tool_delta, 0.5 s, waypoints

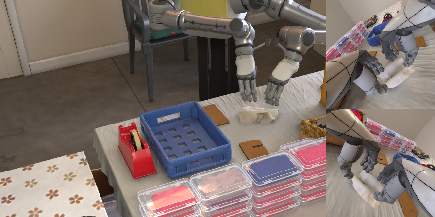R 262 959 1557, 13 99 -9, -21 -6 -98, 34, tips 14 26 134, 25 76 136, 6 76 135, -11 77 131. L 335 958 1530, -9 99 5, 61 2 79, 38, tips 14 -23 134, 25 -78 135, 6 -78 135, -11 -79 131. Camera 1030, -4 54 84, 100 7 0

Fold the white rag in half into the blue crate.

R491499556500500500501t500500500i500501500m500501500r500500500 L494500557500500500499t500500500i500500500m500500500r500500500
